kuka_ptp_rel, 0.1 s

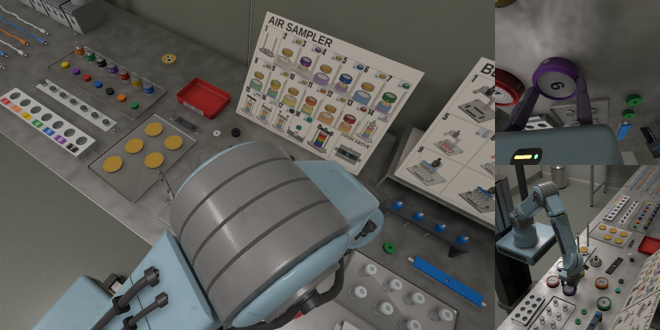R joints 20 42 -5 106 -3 37 52, 526 -199 35, 0 0 -100, 100 1 0, 62. Torso joints 553. Base. Camera 285 -125 664, 45 26 -86, 55 -83 4

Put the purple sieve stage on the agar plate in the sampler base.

GRIP(56.1)
